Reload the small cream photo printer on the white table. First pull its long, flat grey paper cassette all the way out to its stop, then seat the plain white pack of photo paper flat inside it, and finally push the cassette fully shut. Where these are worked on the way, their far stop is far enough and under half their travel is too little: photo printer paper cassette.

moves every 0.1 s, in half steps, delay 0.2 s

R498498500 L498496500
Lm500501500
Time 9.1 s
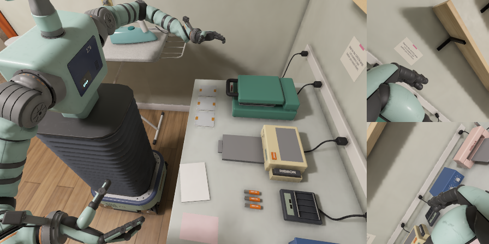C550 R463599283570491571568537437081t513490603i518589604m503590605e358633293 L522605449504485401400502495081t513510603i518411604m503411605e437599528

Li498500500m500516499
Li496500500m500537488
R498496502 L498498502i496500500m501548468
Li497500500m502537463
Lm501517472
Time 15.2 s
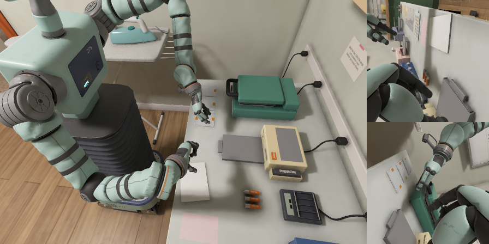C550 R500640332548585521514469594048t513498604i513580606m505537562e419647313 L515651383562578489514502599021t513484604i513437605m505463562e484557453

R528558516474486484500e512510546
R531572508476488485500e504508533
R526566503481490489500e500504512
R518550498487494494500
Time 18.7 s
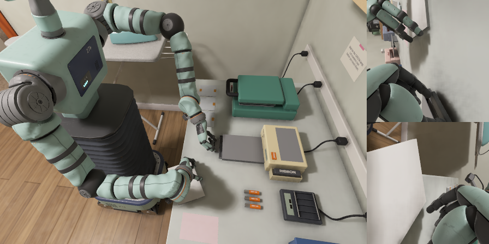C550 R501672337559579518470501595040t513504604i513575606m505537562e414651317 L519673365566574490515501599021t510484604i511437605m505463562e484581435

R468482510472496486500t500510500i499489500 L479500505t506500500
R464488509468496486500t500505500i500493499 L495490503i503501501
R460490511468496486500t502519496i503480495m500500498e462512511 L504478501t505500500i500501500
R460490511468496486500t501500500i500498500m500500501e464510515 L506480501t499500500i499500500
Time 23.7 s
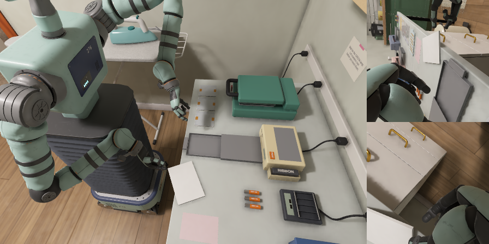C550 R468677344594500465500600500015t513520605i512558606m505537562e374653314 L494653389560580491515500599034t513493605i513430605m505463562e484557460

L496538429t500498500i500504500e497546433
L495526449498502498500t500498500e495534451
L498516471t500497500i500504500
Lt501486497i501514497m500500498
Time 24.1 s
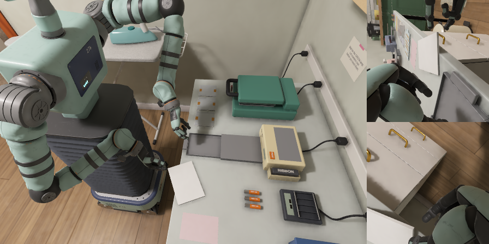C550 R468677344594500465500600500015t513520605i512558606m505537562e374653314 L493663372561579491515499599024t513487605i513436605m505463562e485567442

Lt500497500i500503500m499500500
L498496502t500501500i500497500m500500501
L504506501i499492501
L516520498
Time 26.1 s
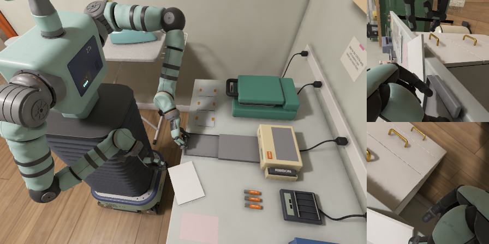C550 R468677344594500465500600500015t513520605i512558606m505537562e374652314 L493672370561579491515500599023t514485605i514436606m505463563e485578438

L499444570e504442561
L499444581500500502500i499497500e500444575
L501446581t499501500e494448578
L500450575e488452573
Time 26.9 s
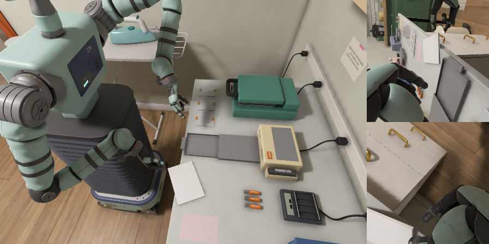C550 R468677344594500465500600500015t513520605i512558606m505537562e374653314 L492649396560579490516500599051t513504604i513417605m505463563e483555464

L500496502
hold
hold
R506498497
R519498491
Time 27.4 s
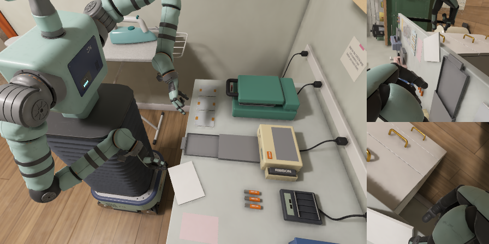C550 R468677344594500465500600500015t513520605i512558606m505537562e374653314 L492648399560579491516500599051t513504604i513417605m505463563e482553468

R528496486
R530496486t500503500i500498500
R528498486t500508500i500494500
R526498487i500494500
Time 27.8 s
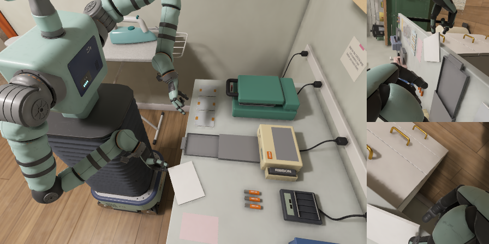C550 R472677342594500465500600500015t513520605i512558606m505537562e377653314 L492648399560579491516500599051t513504604i513417605m505463563e482553468

R517496492t500507500i501493500
R506496497t500506500i501493500
Rt500506500i501493500
Rt500506500i501493500
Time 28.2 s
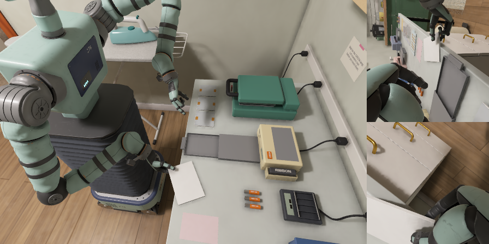C550 R478677339594500465500600500005t513527605i513552606m505537562e382653312 L492648399560579491516500599051t513504604i513417605m505463563e482553468

Rt500506499i501493499
Rt501508497i502491497
Rt502521490i504478489m500500498
Rt504532482i506469480m500500497
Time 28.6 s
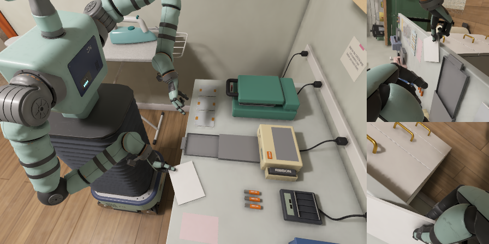C550 R478677339594500465500600500000t513532605i514547606m505537562e382653312 L492648399560579491516500599051t513504604i513417605m505463563e482553468

Rt505534480i507467478
Rm500500497
Rm500500497
R496486501
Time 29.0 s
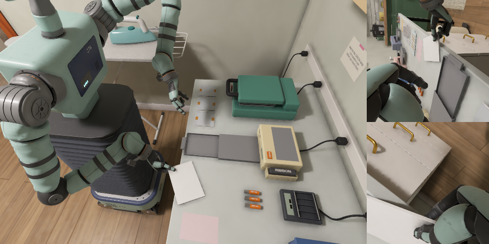C550 R478677339594500465500600500000t513533604i514544605m505537560e382653312 L492648399560579491516500599051t513504604i513417605m505463563e482553468

R494466501m500500497
R492450501500492500500
R488442502500480500500
R491448505500472500500m500500498
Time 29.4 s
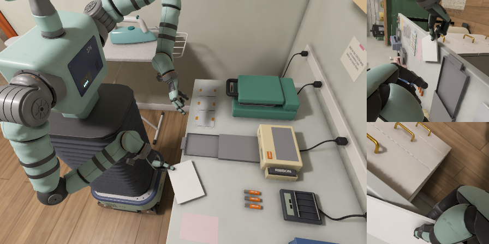C550 R477674339594500465500600500000t513534604i514544605m505537557e381653312 L492648399560579491516500599051t513504604i513417605m505463563e482553468

R498466512502468500500
R503482521502466502500
R505494525502464502500m500501498 L498498502
R506498527502464502500
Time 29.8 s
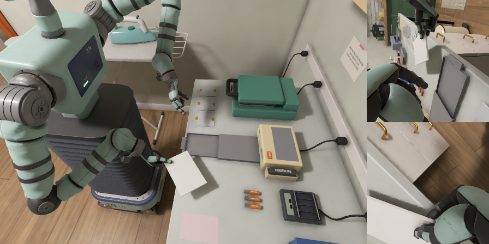C550 R476665341598501480499600500000t513534604i514544605m505537555e381648303 L492648399560579491516500599051t513504604i513417605m505463563e482553468

R506500527502464502500
R506500527502464500500
R509498525502462500500
R508498527502462502500
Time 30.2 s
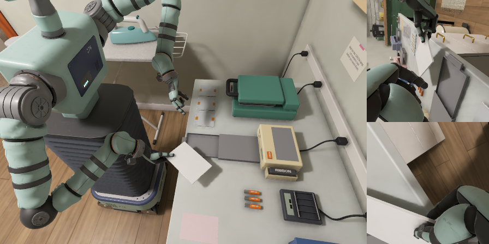C550 R478664348599503511496600501000t513534604i514544605m505538553e387640292 L492648399560579491516500599051t513504604i513417605m505463563e482553468

R508498527502464502500
R508500527502464502500
R508500527502462502500
R509498525502464502500
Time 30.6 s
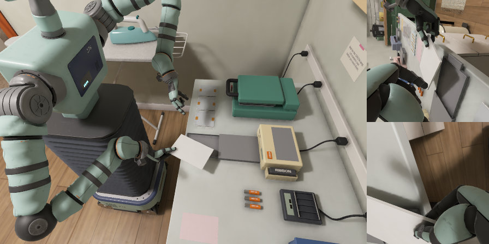C550 R479664354594504535495600502000t513534604i514544605m505538553e396631283 L492648399560579491516500599051t513504604i513417605m505463563e482553468

R509498523502468502500
R507498521502472502500
R506498515502480502500
R503498508500488500500
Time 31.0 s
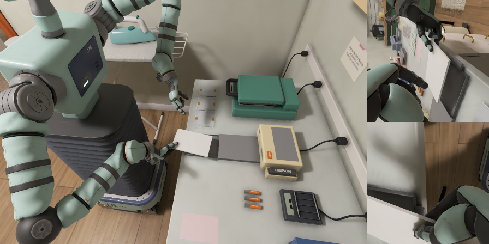C550 R481665361579505561493600502000t513534604i514544605m505538553e407622278 L492648399560579491516500599051t513504604i513417605m505463563e482553468

R499496504500494500500
hold
hold
R498498502
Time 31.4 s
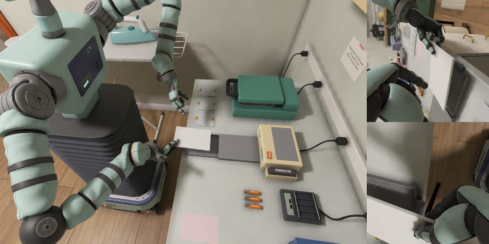C550 R482665363573505569492600502000t513534604i514544605m505538553e412618277 L492648399560579491516500599051t513504604i513417605m505463563e482553468

R498504502494502501500
R498512500490504503500e503514510
R500518500492502503500e501516510
R498520502e501516510
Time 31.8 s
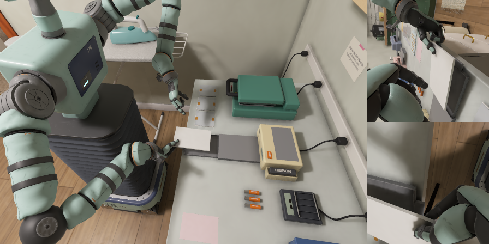C550 R482665363573506569491600501000t513534604i514544605m505538553e412618278 L492648399560579491516500599051t513504604i513417605m505463563e482553468

R498520502498500500500e499512508
R498518502e501508506
R498514502502496498500e504502503
R500510500506494499500e502498498
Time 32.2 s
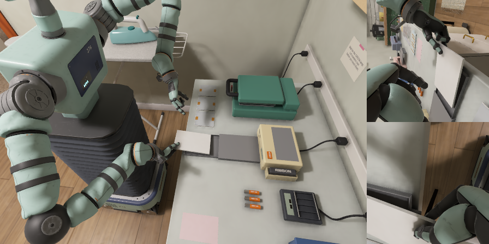C550 R482670363573510567490599496000t513534604i514544605m505538553e412621279 L492648399560579491516500599051t513504604i513417605m505463563e482553468

R500506500508498499500
R498506500508500497500
hold
R498498502
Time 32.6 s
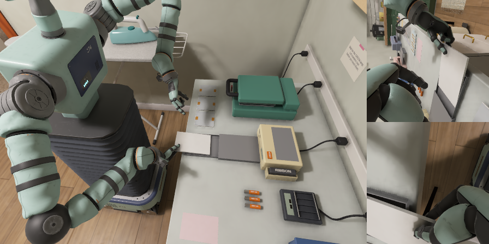C550 R482674363572507569490600500000t513534604i514544605m505538553e411622280 L492648399560579491516500599051t513504604i513417605m505463563e482553468

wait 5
R500496502
hold
hold
Rt504527486i505475486
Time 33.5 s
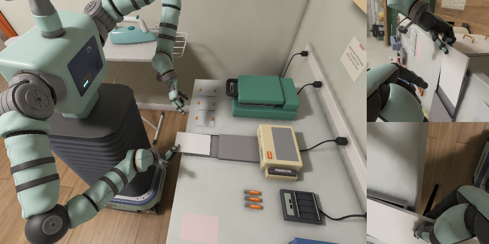C550 R482674363572505569492600502000t513534604i514544605m505538553e411622280 L492648399560579491516500599051t513504604i513417605m505463563e482553468

Rt501510497i502491497
Rt500499500i500501500
hold
Rt500498499i499501499
Rt500498499i499501499
Rt500495500i499505500m500500501
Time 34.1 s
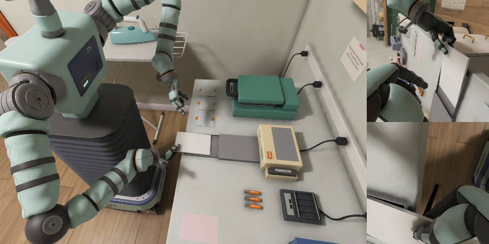C550 R482674363572505569492600502000t513532605i514547606m505538553e411622280 L492648399560579491516500599051t513504604i513417605m505463563e482553468

Rt500491500i499510499m500500502
Ri499509500m500499506
Rt500495500i500505500m500499504
Rm500499506
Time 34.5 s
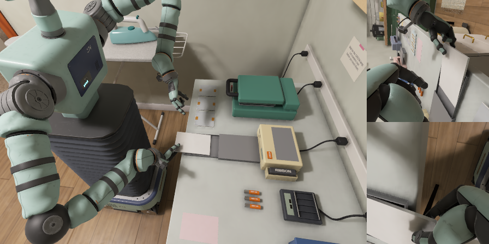C550 R482674363572505569492600502004t513527604i513551605m505538553e411622280 L492648399560579491516500599051t513504604i513417605m505463563e482553468

Rm500500505
R496496499
R484496488
R469498474t500497500i500503500 L496498499
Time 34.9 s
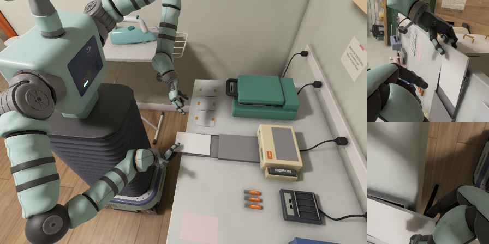C550 R482674363572505569492600502011t513522604i513556605m506536560e411622280 L492648399560579491516500599051t513504604i513417605m505463563e482553468

R460496464t500491500i500509500 L485506488
R456496456t500486500i500514500 L473516472
R449494447t500483500i500517500 L461526456e514532439
R444492438t500483500i500517500 L451534445500500502500e512540423
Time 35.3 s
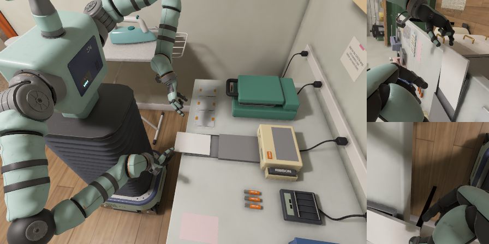C550 R475674356572505569492600502019t513518604i513561605m506537562e405619276 L490649397560579491516500599051t513504604i513417605m505463563e483554466

R441492431 L444538438
R439492429 L444540438
R440492433 L451542445500500500500
R447490442 L464540455e494550441
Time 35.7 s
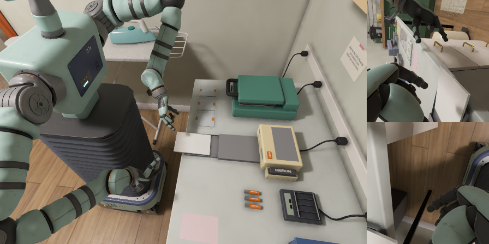C550 R465673344572505569491600502044t512501605i513579606m506537562e393607270 L481656385559580491515500599051t513504604i513417605m505463563e485563451

R460492456 L482544467e494546457
R472494468 L497546475e496546473
R486496484 L512534484
L523518491
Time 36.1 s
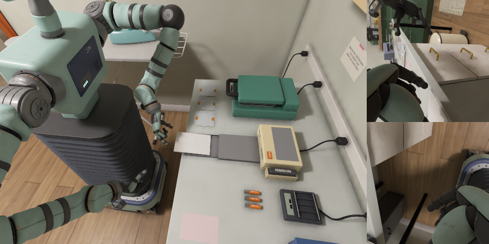C550 R453672330572505569491600502048t513498604i513581605m506537562e382596267 L473667375559580491515499599051t513504604i513417605m505463563e484575438

L529506494
L533500494
L535498497e500492502
L535498497498500498500e500492500
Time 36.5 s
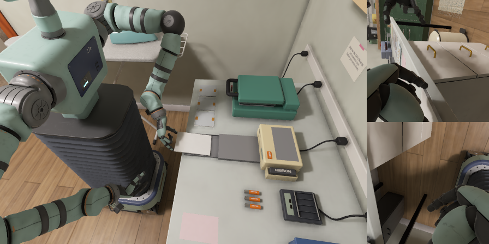C550 R452672328572505569492600502048t513498604i513581605m506537562e381594267 L479672371559580491515500599051t513504604i513417605m505463563e484579437

L531498498e500496500
L524498499500500498500e500498500
L520496499e500500502
L518496498500500498500
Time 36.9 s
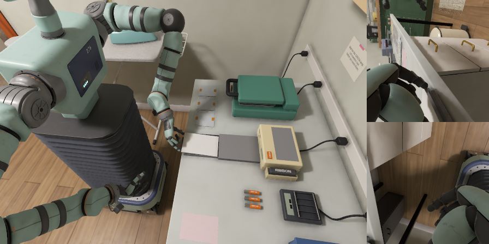C550 R452672328572505569492600502048t513498604i513581605m506537562e381594267 L486673370560580491515500599051t513504604i513417605m505463563e484578437

hold
hold
hold
L496494499502498500500t500494500i500506500
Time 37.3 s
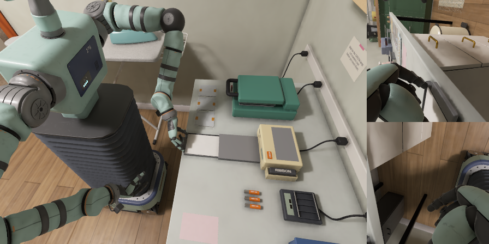C550 R452672328572505569492600502048t513498604i513581605m506537562e381594267 L490673370561579491515499599051t513504604i513417605m505463563e484578437

L492492497506498499500t500488500i500511500
L489490494508498499500t500488500i500511500
L489490494508496499500t500496500i500503500
L491490495508496499500t501485499i501515499m500500498
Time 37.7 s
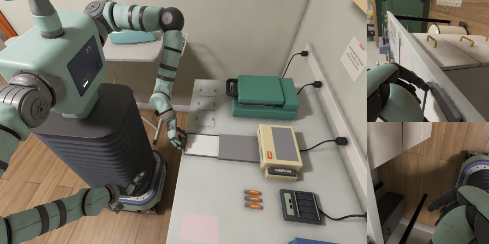C550 R452672328572505569492600502048t513498604i513581605m506537562e381594267 L489672369561579494514496599040t513497605i513425606m505463563e484576435

L488492496508498499500t500497500i500503500m499500500e493490481
L490490497506498499500t500487499i500513499m500500499e494496485
L490492497506498499500t499504500i499496500m500500501e495496489
Le497498494
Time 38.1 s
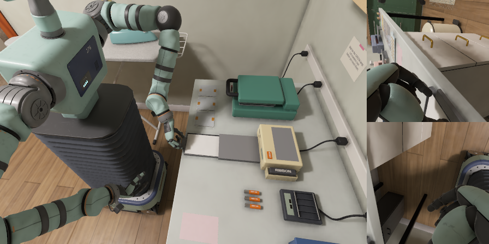C550 R452672328572505569492600502048t513498604i513581605m506537562e381594267 L487670368562579500512490599025t513487604i513435605m505463562e482573430

L498496500502498500500
L498496502t500503500
L498498502t500502500i500498500
L500510502t500503500i500497500e507524511
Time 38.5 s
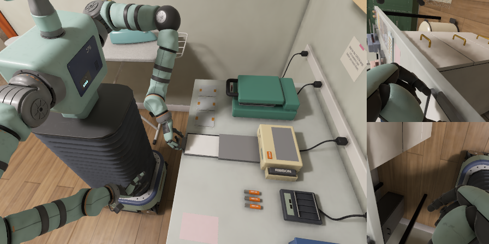C550 R452672328572505569492600502048t513498604i513581605m506537562e381594267 L486670367561579504511487599029t512490604i513432605m505463563e481572428

L502520500e511542522
L508522501e506538513
L518518500498500498500e501524504
L537510497t501500500e500512502
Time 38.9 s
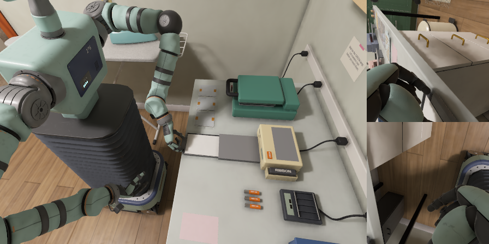C550 R452672328572505569492600502048t513498604i513581605m506537562e381594267 L487673367561579504510487599033t512492604i512429605m505463563e482577431

L560508492499500496500e500508502
L576508492t505498501
L580506493501500496500i501498500e503516506
L582506491501498496500t506497501e505524511
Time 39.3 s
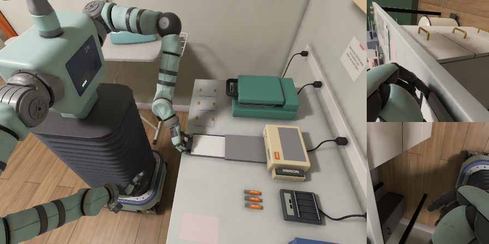C550 R451671328572505569492600502048t513498604i513581605m506537562e381594267 L495674365564577503510488599035t509495604i512430605m505463563e482579431

L580506493499498496500t507496501e501526504
L572506494i501497501e500526502
L557506494499498496500t508496501i501497501e499528504
L543508498t508495500e499528504
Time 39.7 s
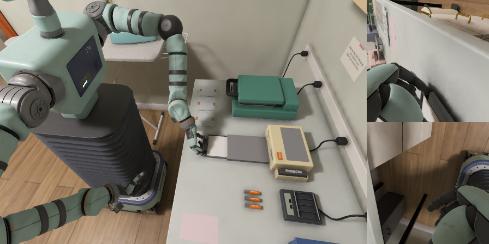C550 R451672328572505569492600502048t513498604i513581605m506537562e381594267 L510674363566575503510487599035t509495604i513430605m505463563e483582433

L534508499t508495500i500496500e498522502
L528508500500500498500t505497500i500502500e498520502
L524508499t503492500i500508500m500500498e498520500
L518508500t503489500i500511499m500500497
